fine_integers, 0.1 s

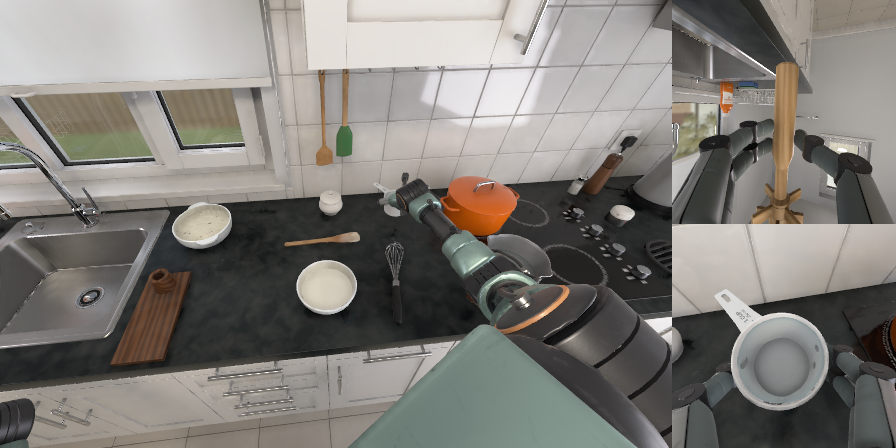R 605 -661 90, 56 -44 -71, -62 -79 0, 70, tips 0 -47 145, 12 41 146, -12 39 146. L 653 449 164, 74 62 -24, -64 77 0, 17, tips 0 17 145, 12 -17 146, -12 -17 146. Base. Head -36 44. Camera 121 -50 712, 58 -42 -69, -59 -81 0
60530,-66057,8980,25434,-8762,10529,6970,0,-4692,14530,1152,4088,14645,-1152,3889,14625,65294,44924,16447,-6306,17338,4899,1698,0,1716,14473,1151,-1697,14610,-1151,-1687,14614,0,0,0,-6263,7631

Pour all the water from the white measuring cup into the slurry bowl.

59534,-63218,9779,25769,-8176,10686,5518,0,-1258,13777,1151,1087,14044,-1152,1093,14023,65266,44967,16453,-6313,17340,4889,219,0,-1146,12971,1151,669,13545,-1152,895,13330,-1,3,4,-6261,7631
